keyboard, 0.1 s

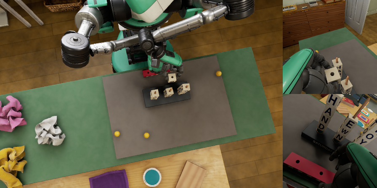R 105 1001 277, 18 98 3, 20 -1 -98, 38, tips 15 10 124, 15 83 126, 7 43 74, -10 40 66, -22 39 60. L 132 822 188, 5 86 -50, -99 -1 -12, 15, tips 15 -25 124, 16 -67 125, 7 -45 63, -10 -42 56, -22 -41 51. Base. Camera 1865, 0 99 14, 100 0 0

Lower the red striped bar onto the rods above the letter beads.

R> f5 x3 thumb 0 3 0 index 0 -2 0 L> f1 s5 x15
